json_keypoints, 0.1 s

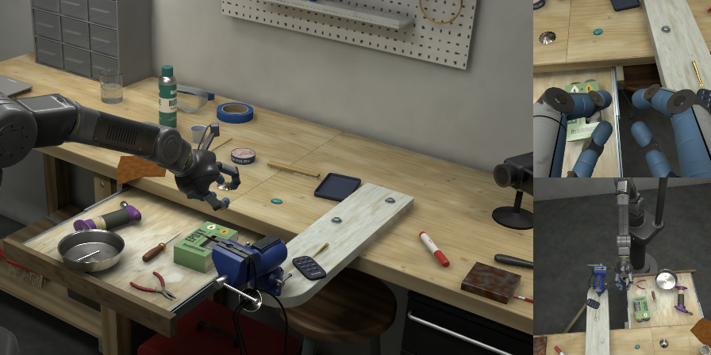R 563 376 228, 58 47 -66, 9 -85 -52, 35, tips 0 -25 146, 25 0 147, 0 26 147, -26 0 147. Camera 308 -1210 1049, 19 88 -44, 98 -19 4
{"arm": {"points": [493.2, 319.5, 307.5, 560.3, 399.6, 242.2, 565.1, 352.7, 213.2], "thumb": [0.0, -25.5, 146.4], "index": [25.1, -0.1, 146.7], "middle": [-0.5, 25.9, 146.8], "ring": [-25.8, -0.2, 146.9]}}

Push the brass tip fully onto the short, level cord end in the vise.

{"arm": {"points": [547.2, 282.2, 309.4, 610.4, 363.0, 241.2, 615.8, 315.8, 212.7], "thumb": [0.0, -25.6, 147.1], "index": [25.1, -0.5, 146.9], "middle": [-0.5, 26.1, 146.9], "ring": [-26.1, -0.2, 147.0]}}
